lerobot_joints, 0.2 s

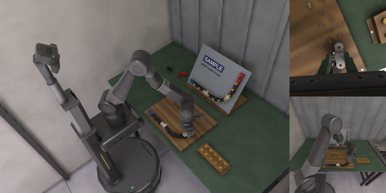R joints 49 43 88 0 48 -27, 333 -418 46, 0 0 -100, -39 -92 0, 31. Torso joints 481. Base. Camera -203 -1047 1393, 29 59 -76, 80 -59 -15
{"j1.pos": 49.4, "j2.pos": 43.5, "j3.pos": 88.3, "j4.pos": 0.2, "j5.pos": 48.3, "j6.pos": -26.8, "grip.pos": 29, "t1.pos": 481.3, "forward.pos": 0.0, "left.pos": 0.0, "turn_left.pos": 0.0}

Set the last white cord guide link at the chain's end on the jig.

{"j1.pos": 49.2, "j2.pos": 43.4, "j3.pos": 88.4, "j4.pos": 0.2, "j5.pos": 48.3, "j6.pos": -26.7, "grip.pos": 20, "t1.pos": 481.3, "forward.pos": 0.0, "left.pos": 0.0, "turn_left.pos": 0.0}
